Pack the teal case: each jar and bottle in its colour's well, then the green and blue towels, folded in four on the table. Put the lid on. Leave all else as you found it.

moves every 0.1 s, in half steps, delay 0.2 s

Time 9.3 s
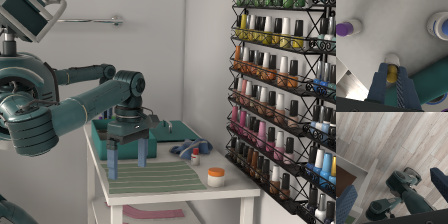C512 R478605564500600500447500415110e435566503 L437631815500600500583500444015e381580764

L504426440
L506452414
L507476399
L506494394
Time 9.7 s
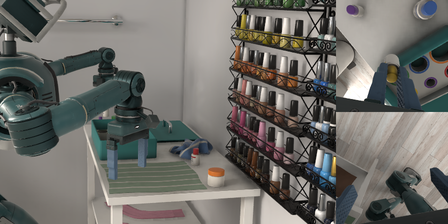C512 R478605564500600500447500415110e435566503 L438614805500600501583501444015e377574764

L506506394
L506514401
L505532435
L503546467
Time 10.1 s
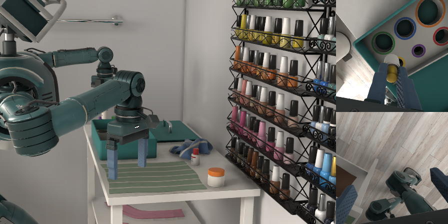C512 R478605564500600500447500415110e435566503 L439612782500600502583501444015e367564763

L501532488
hold
hold
hold
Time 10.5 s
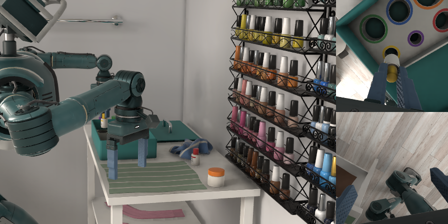C512 R478605564500600500447500415110e435566503 L439619776500600501583500444015e365562763

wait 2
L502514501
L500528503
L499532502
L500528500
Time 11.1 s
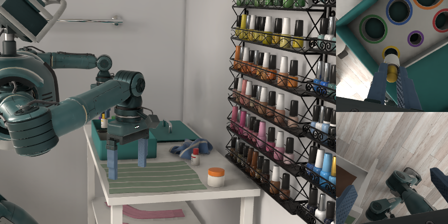C512 R478605564500600500447500415110e435566503 L439620776500600501583500444015e365562763

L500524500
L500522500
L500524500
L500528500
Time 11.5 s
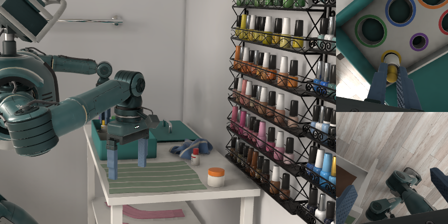C512 R478605564500600500447500415110e435566503 L439626776500600501583500444015e365562763

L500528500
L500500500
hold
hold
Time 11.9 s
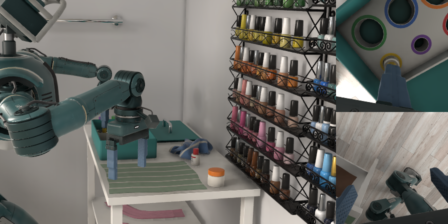C512 R478605564500600501447501415110e435566503 L439630776501600501583500444000e366563763

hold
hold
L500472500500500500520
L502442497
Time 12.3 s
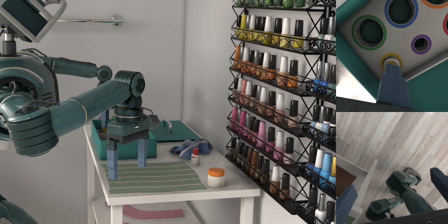C512 R478605564500600500447500415110e435566503 L439630776500600501583500444000e366563763

L517434478
L537444455500500500540
L553466438500502500540
L563484425501506498540
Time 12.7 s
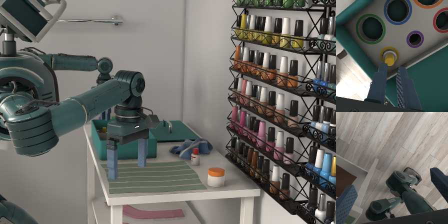C512 R478605564500600500447500415110e435566503 L440622775500600501583500444016e366563763

L571494418502514497535
L571498418502520494500
L571500418503524492500e577540489
L570500420505524491500e571512490
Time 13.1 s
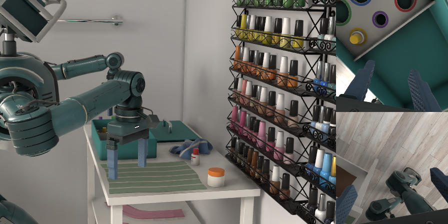C512 R478605564500600500447500415110e435566503 L454615758502600501580499440056e380579764

L571500418505526491500e574506486
L571500418505526491500e575506482
L571500418503526492500e576504478
L570500420503526492500
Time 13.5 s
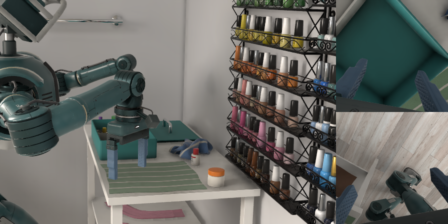C512 R478605564500600500447500415110e435566503 L469615740508600504567497426073e398585761

L570500420505526491500
L571500418503526490500
L569500417503526490500
L569500417505526491500
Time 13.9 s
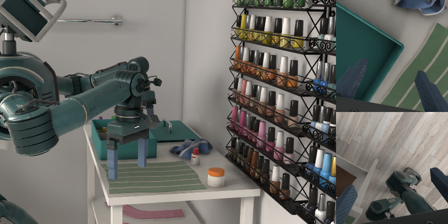C512 R478605564500600500447500415110e435566503 L485615722515599505551497414073e415587754

L570500420505526491500
L571500418505526491500
L571498418503526490500e563488442
L571498418502526491500
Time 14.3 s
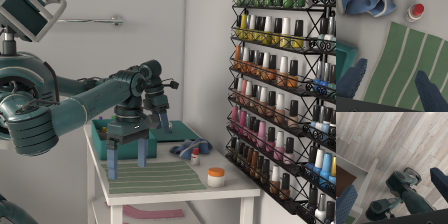C512 R478605564500600500447500415110e435566503 L500615704522597504533497406073e431588743

L571500418505526491500
L569500417505524491500
L569502417502522491500
L571508418501520493500
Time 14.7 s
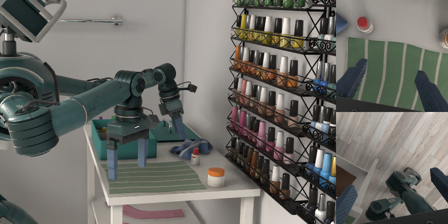C512 R478605564500600500447500415110e435566503 L516614686529596502513498401073e444586729

L571516421502514494500
L566520422501508496500
L555520436
L541518453
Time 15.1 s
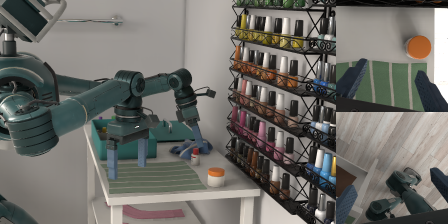C512 R478605564500600500447500415110e435566503 L531616667533594499499500400073e453583711

L524512476
hold
hold
hold
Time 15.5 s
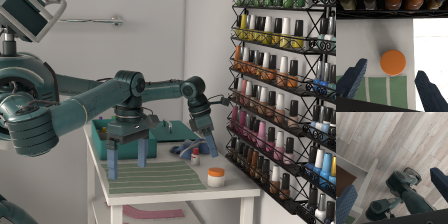C512 R478605564500600500447500415110e435566503 L540620656534594499497500400073e457580695

L501524498
L504546495
L506556495
L506552495
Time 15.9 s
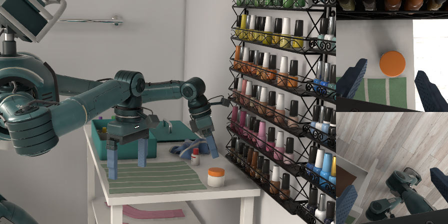C512 R478605564500600500447500415110e435566503 L540620656535594499497500400073e457581695

L508546496
L508538499
L507520501
L502506501
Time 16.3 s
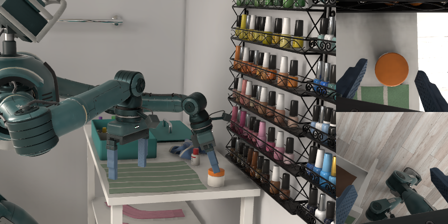C512 R478605564500600500447500415110e435566503 L541633655534594499497500400073e456585692

hold
L500500500500500500463
hold
hold
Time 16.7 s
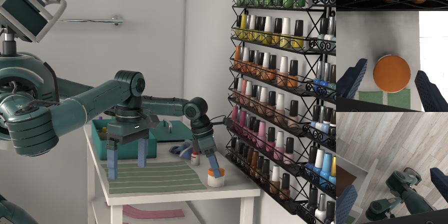C512 R478605564500600500447500415110e435566503 L542636655534594499497500400073e456586690

hold
hold
hold
hold
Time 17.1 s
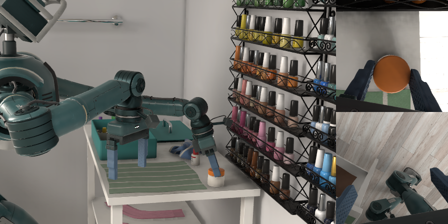C512 R478605564500600500447500415110e435566503 L542636655534594499497500400051e456586690

hold
L500470500
L499440502
L492416514500496500500
L484410528500492500500
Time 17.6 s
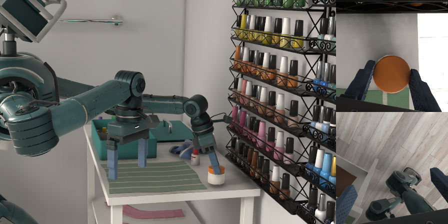C512 R478605564500600500447500415110e435566503 L542634655534594499497500400051e456585691

L471426554500488500500
L460452575502484501500e486492583
L453478590500480503500
L449492595499478502500
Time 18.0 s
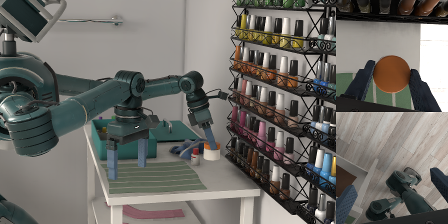C512 R478605564500600501447500415110e435566503 L537615664535594502504500400051e457580699

L447500595500478500500
L448502594502478501500
L449502595500478503500
L448504596499478502500
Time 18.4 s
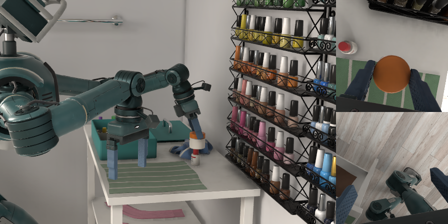C512 R478605564500600501447500415110e435566503 L528613682535594506518500402051e450583719

L448502594500478500500
L448502594500478500500e445504564
L449502595499478502500e443498560
L449500595499478502500
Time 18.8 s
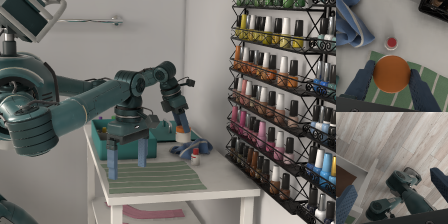C512 R478605564500600501447500415110e435566503 L515613705533594513536500407051e439587735

L449500592502478501500
L448500594502478501500
L449500592500478500500
L449500592500478500500
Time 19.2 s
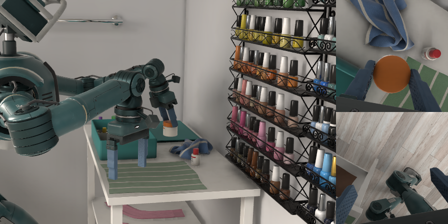C512 R478605564500600501447500415110e435566503 L504613726530594518551500414051e426587747

L449500592500478500500
L449500595500478500500
L449500592502478501500
L449500592502478501500e440478525
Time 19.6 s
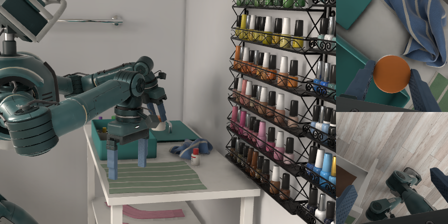C512 R478605564500600501447500415110e435566503 L493613747527594522565499424051e412586756

L449498592500478500500
L448498594500478500500
L449500592500478500500
L449500595500478500500
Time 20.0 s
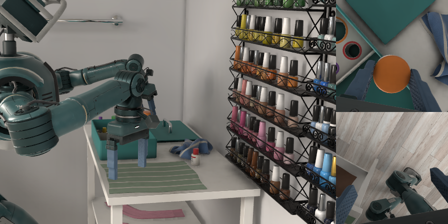C512 R478605564500600500447500415110e435566503 L482613767522594526577500436051e399582761

L449498592500478500500
L450502588500480500500
L457520575500482500500
L469538557502486501500
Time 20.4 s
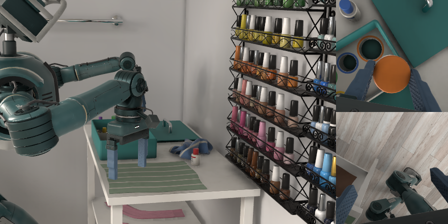C512 R478605564500600500447500415110e435566503 L471613788518594529587500450051e389578764

L484548531
L495550509500498500500
L500532500
hold
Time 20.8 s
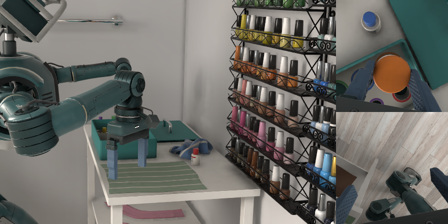C512 R478605564500600500447500415110e435566503 L465620798515594531590500457051e384578764

hold
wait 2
L501508498
L501516498
L500518500
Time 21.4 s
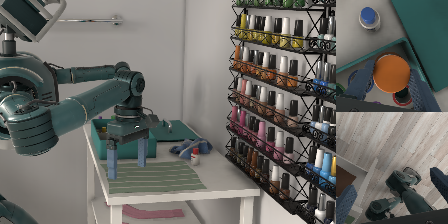C512 R478605564500600500447500415110e435566503 L465624798515594531590500457051e384579764

L500516500
L500514500
L500512500
hold
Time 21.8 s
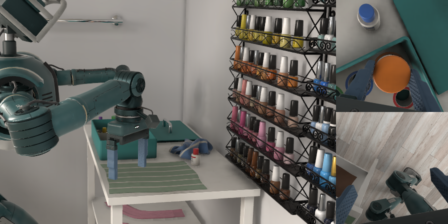C512 R478605564500600500447500415110e435566503 L465628798515594531590500457051e384579764

L500502500
hold
hold
L500512500
L500524500
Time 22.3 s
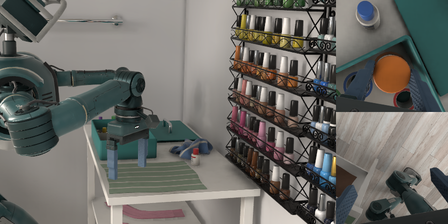C512 R478605564500600500447500415110e435566503 L465630798515594531590500457051e384580764

L500526500
L500518500
L500510500
hold
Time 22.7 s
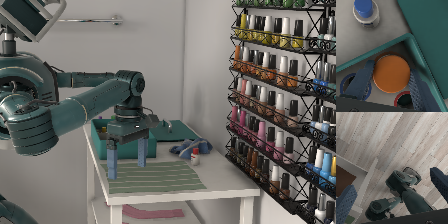C512 R478605564500600500447500415110e435566503 L465634798515594531590500457051e384581764

hold
L500504500500500500510
L500504500500500500504
hold
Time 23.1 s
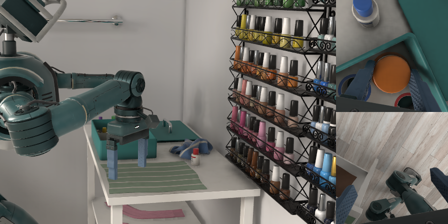C512 R478605564500600500447500415110e435566503 L465635798515594531590500457051e384581763

hold
L500484500
L500458500
L502434494
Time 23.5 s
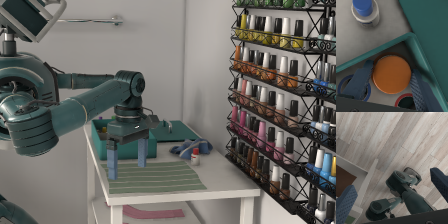C512 R478605564500600500447500415110e435566503 L465635798515594531590500457055e384581763

L507422488
L522436469500500500485
L543466442499502502500e541506496
L556492424498506503500e553510493
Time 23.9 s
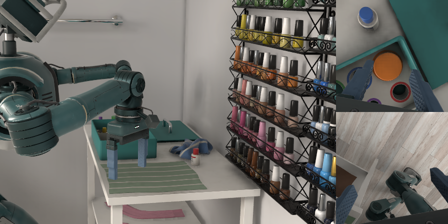C512 R478605564500600500447500415110e435566503 L466621796515594531590500457054e384579764

L561502415496512505500e560518488
L559504417494516505500
L559504417492520507500
L559504417492520507500
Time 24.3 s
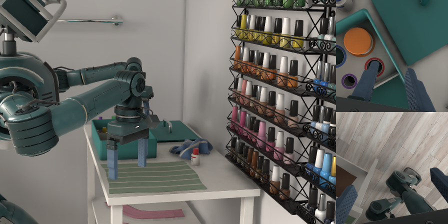C512 R478605564500600500447500415110e435566503 L478618779515595528587501451040e395581762

L558504416492520507500
L558506416492520507500
L558506416492520507500
L561504415494520505500
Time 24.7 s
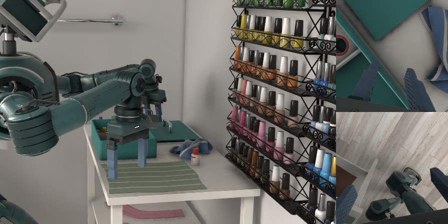C512 R478605564500600500447500415110e435566503 L491619760513597520579502439040e410585757

L558502416494518505500e566496460
L558502416491518505500
L558502416491520505500
L558506419494520505500
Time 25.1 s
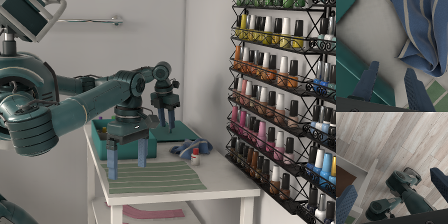C512 R478605564500600500447500415110e435566503 L504620742511599513569502428040e425586748

L559506417494518505500
L559508417494516505500
L557512420496512502500
L552516426499508502500
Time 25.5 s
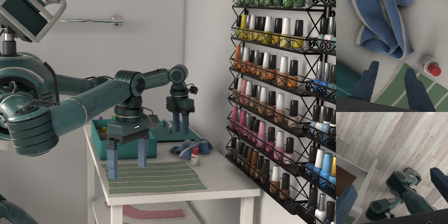C512 R478605564500600500447500415110e435566503 L517621723507600506558501419040e439585735

L541514443
L525510464
L512504484498500499500
L502500497
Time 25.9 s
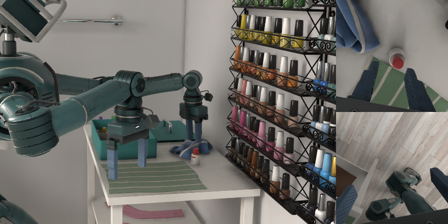C512 R478605564500600500447500415110e435566503 L526624710506600504554501416040e450582720

hold
hold
L502522501
L504542501
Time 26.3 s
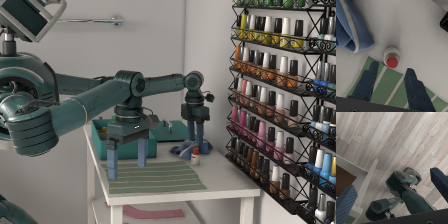C512 R478605564500600500447500415110e435566503 L527624708506600504554500416040e451582718

L504546501
L503538502
L502522501
L500506500
